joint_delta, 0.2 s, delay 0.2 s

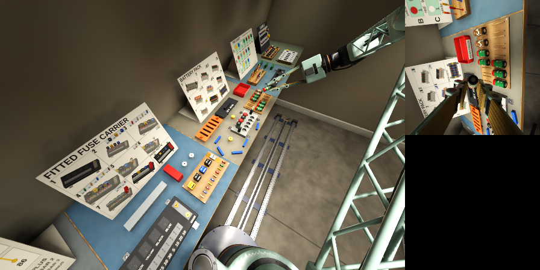R joints -4 52 74 50 74 -8, 914 315 1020, -18 73 -66, -28 -68 -67, 24. Torso joints 92. Base. Camera 41 252 1513, 50 34 -80, 57 -82 0

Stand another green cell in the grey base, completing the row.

R472481519435521147490 B500500500
